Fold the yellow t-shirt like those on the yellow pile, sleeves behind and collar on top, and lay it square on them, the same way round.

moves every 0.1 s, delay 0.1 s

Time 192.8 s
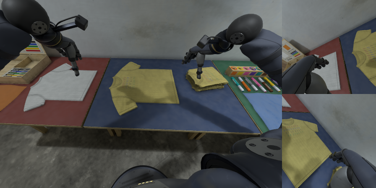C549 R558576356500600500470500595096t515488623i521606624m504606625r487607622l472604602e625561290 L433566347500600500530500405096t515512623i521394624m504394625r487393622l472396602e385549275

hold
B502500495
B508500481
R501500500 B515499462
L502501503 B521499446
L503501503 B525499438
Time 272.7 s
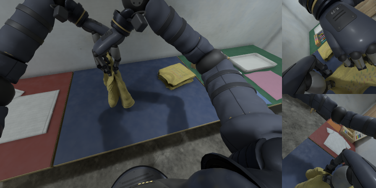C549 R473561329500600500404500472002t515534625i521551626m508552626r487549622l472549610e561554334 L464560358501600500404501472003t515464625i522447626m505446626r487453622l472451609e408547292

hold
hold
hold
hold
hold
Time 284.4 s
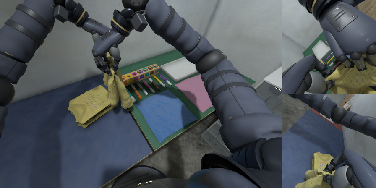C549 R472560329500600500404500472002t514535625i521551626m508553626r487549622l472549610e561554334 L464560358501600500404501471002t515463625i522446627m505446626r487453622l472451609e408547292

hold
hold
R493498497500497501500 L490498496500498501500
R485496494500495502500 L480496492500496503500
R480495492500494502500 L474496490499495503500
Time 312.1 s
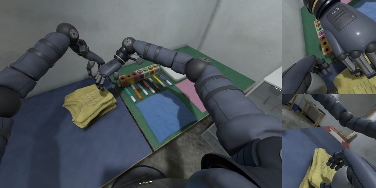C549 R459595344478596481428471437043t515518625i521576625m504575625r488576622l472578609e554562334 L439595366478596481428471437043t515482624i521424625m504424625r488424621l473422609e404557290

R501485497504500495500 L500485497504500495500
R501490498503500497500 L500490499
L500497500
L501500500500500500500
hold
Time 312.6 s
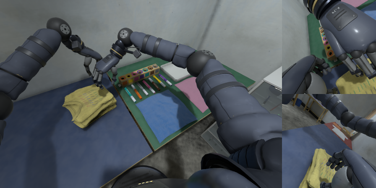C549 R460589343484598487426479436043t515518625i521576625m504575625r488576622l472578609e553556335 L440589366485598486426479436043t515482624i521424625m504424625r488424621l473422609e401557288

hold
hold
hold
R501500491500506499500t500492500i500508500m500509500r500508500l500508500 L493500498501500499500
R502500482500513499500t500484500i500517500m500517500r500516500l500513499 L485500496502500498500
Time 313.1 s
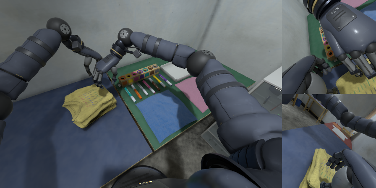C549 R460589343484598486426479436043t515518625i521576625m504575625r488576622l472578609e553556335 L440589365485598486426479436043t515482624i521424625m504424625r488424621l473422609e401557288

R503500478500515500500t500476499i500524500m500522500r500520499l500517496e529494498 L481500494502499498500
R503501478500515501500t500477499i500523499m500523500r500523500l501515495 L482500493502499498500
R502502479500515501500l500512495 L482501494
R501502479499515500500 L482501495501500498500
R501501479499515500500l499504498 L483500495502500498500
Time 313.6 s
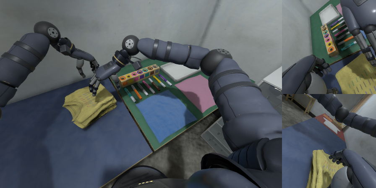C549 R461591333481598491412479457096t515490624i521604624m504604626r488604622l473600605e566554333 L431590363488599489426483435043t515482624i521424625m504424625r488424621l473422609e394560283

R501502479500515500500t500499500 L483501495502499498500
R500502480500514501500 L485501495
R500503480500514501500l500501499e506480497 L485501495501499499500
R500504481500514500500e504475497 L485501495502499498500
R499503481499514500500e500479498 L486501494
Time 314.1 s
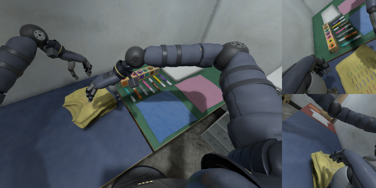C549 R461592322479598496404479482096t515487623i521606624m504606626r488607622l472604603e573546332 L422590360491599492426488434043t515482624i521424625m504424625r488424621l473422609e388562277

R498503480499514500500e496485499 L486501494501500498500
R499504480500514500500 L487501495501500498500
R498505481500514501500 L487503495501499499500
R496505481500515501500 L488502495502499499500
R496507480500515501500 L488504494
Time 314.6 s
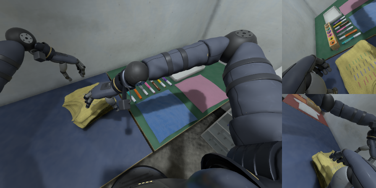C549 R460593312478598502403478507096t515487623i521606624m504606626r488607622l473601604e571540332 L415591357494600494427492433043t515482624i521424625m504424625r488424621l473422609e384563273

R495508480500515501500 L488504494501500498500e492501490
R494509479500516501500 L487505495501499498500
R494510479500516501500 L487505495502499498500
R494511479501515501500e462513503 L488507494
R494512480501514500500 L489507494501499499500
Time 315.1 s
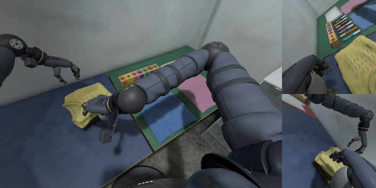C549 R458598301478597508409476534096t515487623i521606624m504606626r488607622l473601604e558550334 L409593355497600497427496431043t515482624i521424625m504424625r488424621l473422609e379565267

R494512481500514500500 L490508495501499499500
R494513483500513501500 L490508496501499499500
R494514485501512501500 L491508496501499499500
R494514487501510500500 L493508496501499499500
R495513489501509500500 L495509497501500499500
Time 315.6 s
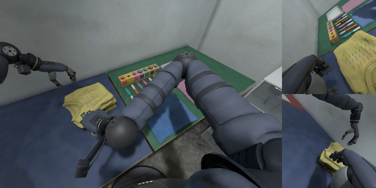C549 R454604292479597514421475555096t515487623i521606624m504606626r488607622l473601604e537558333 L403597352499600499428499430043t515482624i521424625m504424625r488424621l473422609e377568262

R495513492500507500500 L496509498
R495513495500505500500 L497509498
R496513497500505500500e487507495 L498510499
R496513497500504500500 L499511499
R496513498500504500500 L500512498
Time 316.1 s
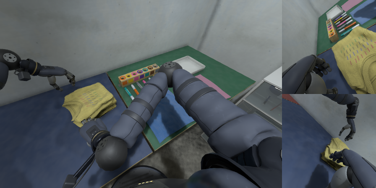C549 R452612288481597517428474565096t515487623i521606624m504606626r488607622l473601604e526564329 L401602351500600500429500430043t515482624i521424625m504424625r488424621l473422609e376570260

R496514499500503499500 L500513498
R496514501500503500500 L500514498
R496514502 L500515499
R496514503500501500500 L500513499
R498509502 L501508499
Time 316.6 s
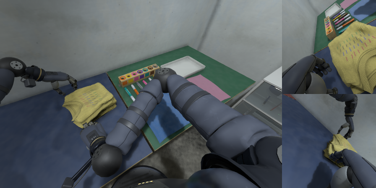C549 R450619288482597518432474569096t515487623i521606624m504606626r488607622l473601604e523570327 L401610350500600500429500430043t515482624i521424625m504424625r488424621l473422609e376574258

hold
L500500500
hold
R500500501
R498500502 L502502499
R497500503 L503504497
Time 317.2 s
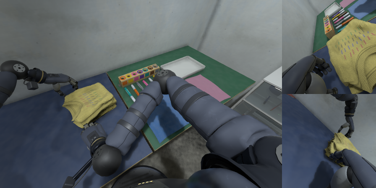C549 R449622288482597518432474569096t515487623i521606624m504606626r488607622l473601604e523571327 L401612350500600500428500430043t515482624i521424625m504424625r488424621l473422609e376575258

R497499503 L503505496
R497499504 L502505497
R497500504 L502504498
R497500503 L502503498
R497500503e498496500 L502502498
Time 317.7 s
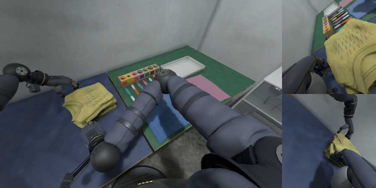C549 R447621290482597518432474569096t515487623i521606624m504606626r488607622l473601604e523570327 L402614349500600500428500430043t515482624i521424625m504424625r488424621l473422609e376576256

R497500503 L501502498
R498500503 L501501498
R498500503
R497500503 L502500499
R497500503
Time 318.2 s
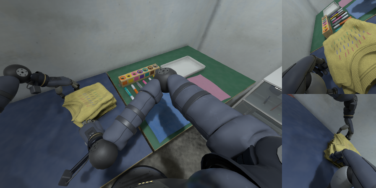C549 R446621292482597518432475569096t515487623i521606624m504606626r488607622l473601604e523569327 L403615348500600500429500430043t515482624i521424625m504424625r488424621l473422609e375576255

R497499503
R498499503 L501500499
R498500502
R498500502
R497500502
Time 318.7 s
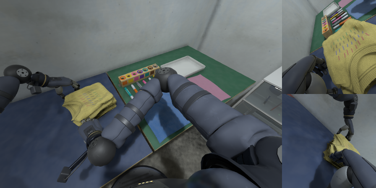C549 R444621294482597518432474569096t515487623i521606624m504606626r488607622l473601604e523569327 L404615347500600500429500430043t515482624i521424625m504424625r488424621l473422609e375576255

R498500502
R499500501
hold
hold
R503500497 L499500502
R505500494501501500500 L498500504
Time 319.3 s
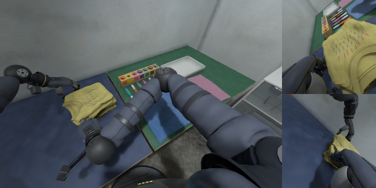C549 R443621294482597518432474569096t515487623i521606624m504606626r488606622l473601604e523569327 L404615347500600500429500430043t515482624i521424625m504424625r488424621l473422609e375576255

R506500492 L497499505
R506499492 L496499505
R507499493 L496498504
R506500494 L497498503
R506500495e500498500 L497498502e499495501
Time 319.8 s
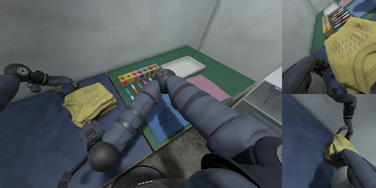C549 R446621291482596519433474569096t515487623i521606624m504606626r488607622l473601604e523570327 L402615350500600500428500430043t515482624i521424625m504424625r488424621l473422609e376576257

R506499496 L498498501
R505496496 L498496500
R505494497 L498494499
R505490497499500499500 L497488498500499500500
R506486498 L497485497
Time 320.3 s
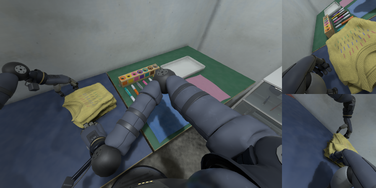C549 R449620288482597519433474569096t515487623i521606624m504606626r488606622l473601604e522570327 L401613350500600500428500430043t515482624i521424625m504424625r488424621l473422609e376575258

R506481498499500499500 L496481497500498500500
R506479499498500498500e503488504 L496479497
R506477499498500498500e503485505 L496477497500498500500
R505477500498500498500 L496477497
R503485500 L497485498
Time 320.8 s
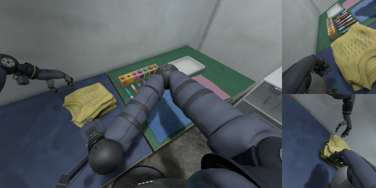C549 R453610288485597516432478570096t515487623i521606624m504606626r488606622l473601604e524565328 L399603349500600500431500428043t515482624i521424625m504424625r488424621l473422609e374571256

hold
R500500500
hold
R500500500 L500500499t500504500i500496500m500496500r500496500l500495500
R502497502 L498497495500498500500t500513500i500488500m500488500r500487500l500487499
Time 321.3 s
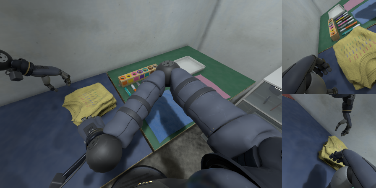C549 R453606288486598515432479570096t515487623i521606624m504606626r488607622l473601604e524563329 L398599348500600500431500428043t515482624i521424625m504424625r488424621l473422609e374569256

R505494505 L496495491500496500500t500521500i500480500m500480500r500481501l500481496
R506491507499501500500 L494493489500494500500t500524499i500475499m500476500r500477500l499480493
R507490508499501499500 L493492487500493500500t500519498m500481499l499486494
R508490509499501499500 L491491486500493500500m500489499r500490499
R509489510499502499500 L490490484500493500500r500494500
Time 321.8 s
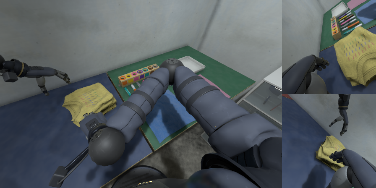C549 R456603290486598514433480571096t515487623i521606624m504606626r488607622l473601604e528561330 L395597344500600500437500422096t515508624i521396625m504398626r488399622l472398603e371568251

R509487511499502499500 L490489483500492500500
R510487511499501499500 L490489482500491500500
R510487511498501499500 L489489481500491500500
R510486511498502499500e515489503 L489489481500491500500
R510485512499502498500 L489488481500491500500
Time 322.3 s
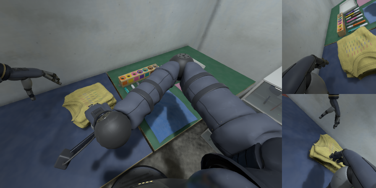C549 R461596296489599512434483573096t515487623i521606624m504606626r488607622l473601604e536558333 L390591334500600500450500414096t515512623i521395624m503394625r487393622l471395602e366566240

R511485512499502499500 L489488480500491500500
R511486512498502499500 L489488480500491500500
R511486512 L489488481499490500500
R510487512499502499500 L489488482499491500500
R510487512499502498500 L489489482500491500500
